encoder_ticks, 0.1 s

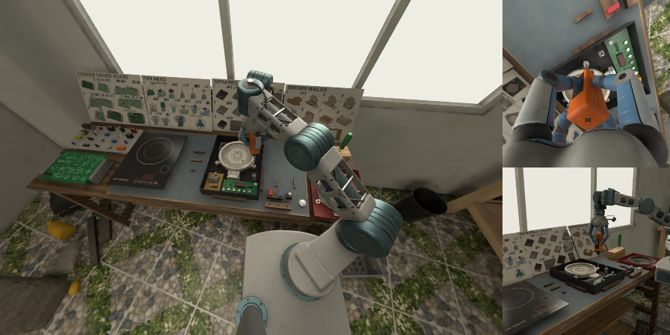R joints 55 -104 53 35 67 91 -120, 519 178 225, 1 4 -100, -20 98 3, 35, tips 0 -25 156, 28 0 156, 0 28 157, -26 0 157. Torso joints 580. Base. Head 3 55. Camera 10 166 761, 57 3 -82, 5 -100 0
2679,865,2653,2442,2813,3083,682,35,0,-25,156,28,0,156,0,28,157,-26,0,157,580,0,0,2048,2083,2674

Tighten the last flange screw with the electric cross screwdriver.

2685,860,2673,2426,2815,3085,678,20,0,4,139,-14,0,128,0,-14,128,17,0,127,580,0,0,2048,2083,2673
